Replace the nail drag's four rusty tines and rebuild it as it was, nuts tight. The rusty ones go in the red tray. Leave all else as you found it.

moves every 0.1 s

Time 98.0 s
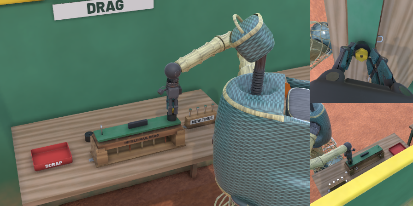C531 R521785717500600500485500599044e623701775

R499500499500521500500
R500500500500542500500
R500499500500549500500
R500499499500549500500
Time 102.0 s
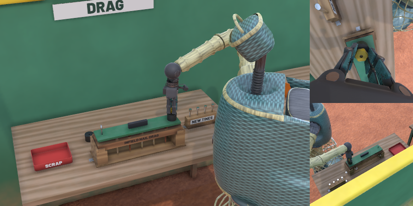C531 R521785717500600500490500401031e622697775

R499500499499451500500
R499500499499451500500e501504501
R500500499499450500500
R500500499499450500500
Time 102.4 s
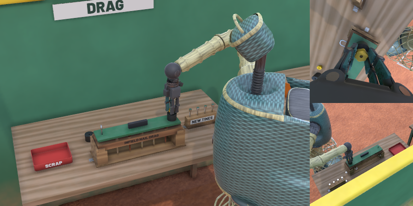C531 R521785717499600500561501421031e622698775

R500500499499451500500e498502499
R499500499499451500500
R499500498499450500500e499502500
R499500498500451499500
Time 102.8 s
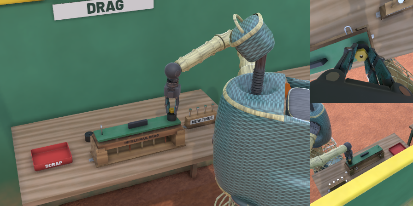C531 R521785717499600501599501485031e622698775

R500500498499451499500e500503501
R500500498499451499500
R500500499500451499500
R500500498500450500500e499501500
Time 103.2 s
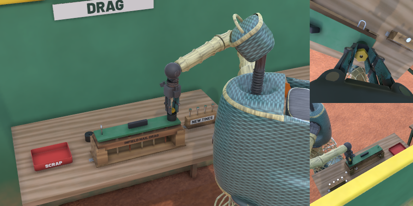C531 R521785717499600500583500556031e622699775

R500500498500450499500
R500500499500451499500
R500500498500451500500e501504501
R500500499500450500500
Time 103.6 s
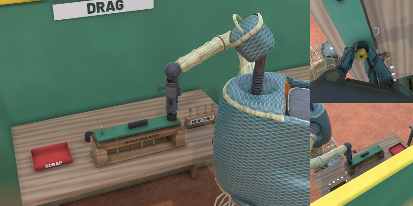C531 R521785717499600500521500598031e623700775

R500500499500453500512
R500500499500485500500
R500500499500525500500e500500500
R500500499500545500500
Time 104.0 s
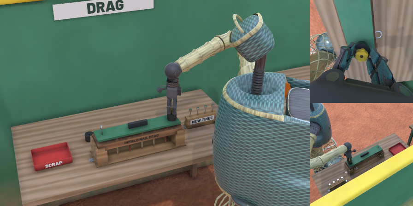C531 R521785717499600500520500598043e623700775

R500500499500549500500e500499500
R500499499500549500500
R500499499500549499500e499499500
R500500500500549499500
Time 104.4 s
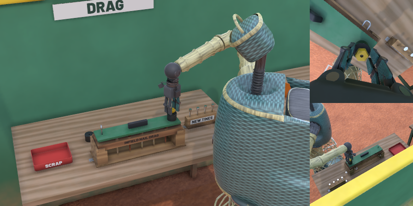C531 R521785717500600500582500558043e622699775

R499500500501549500500
R499499499501549500500e500500501
R500499499500550500500
R501500500500550500500
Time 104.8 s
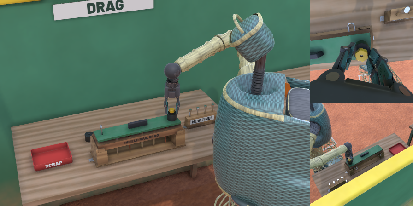C531 R521785717500600500599500485043e622699775

R500500500500549500500
R500500499500549500500
R500499499501549500500e500498500
R500499499501549500500
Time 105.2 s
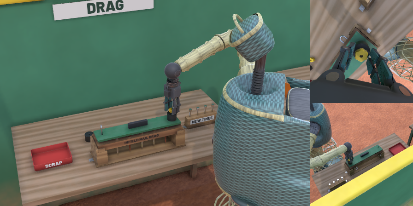C531 R521785717500600500562501421043e622698775

R500500499500549500500
R499500499500549500500e499499500
R500500499500550500500
R500500500500549500500
